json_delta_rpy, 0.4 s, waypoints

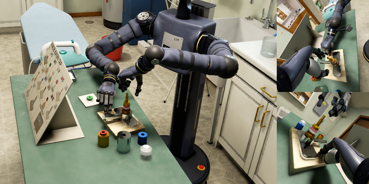R 604 49 35, 42 32 -85, 67 53 53, 0, tips 16 48 121, 24 52 126, 6 51 125, -10 41 63, -21 40 57. L 583 156 179, 0 1 -100, -19 98 1, 46, tips 15 -16 124, 23 -78 126, 7 -77 125, -10 -41 66, -22 -40 58. Camera 1540 1027 919, -66 -57 -50, -68 73 6

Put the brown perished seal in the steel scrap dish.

{"right": {"position": {"x": 1.6, "y": -0.6, "z": -16.5}, "rotation": {"roll": -0.9, "pitch": 1.5, "yaw": 0.4}, "grip": 0.01, "thumb": {"thumb_x": 0.4, "thumb_y": -0.6, "thumb_z": 0.4}, "index": {"index_x": -2.0, "index_y": -6.0, "index_z": -2.2}, "middle": {"middle_x": -0.6, "middle_y": -6.6, "middle_z": -1.8}, "ring": {"ring_x": -0.2, "ring_y": 0.6, "ring_z": -1.8}, "little": {"little_x": 0.3, "little_y": 0.0, "little_z": 0.1}}, "left": {"position": {"x": -6.2, "y": -25.5, "z": -48.4}, "rotation": {"roll": -0.5, "pitch": 0.4, "yaw": 0.7}, "grip": 0.49, "thumb": {"thumb_x": 0.0, "thumb_y": 0.5, "thumb_z": 0.0}, "index": {"index_x": 0.0, "index_y": 0.1, "index_z": 0.0}, "middle": {"middle_x": 0.0, "middle_y": -0.3, "middle_z": 0.7}, "ring": {"ring_x": -0.1, "ring_y": 0.3, "ring_z": -0.5}, "little": {"little_x": 0.0, "little_y": 0.0, "little_z": 1.0}}}
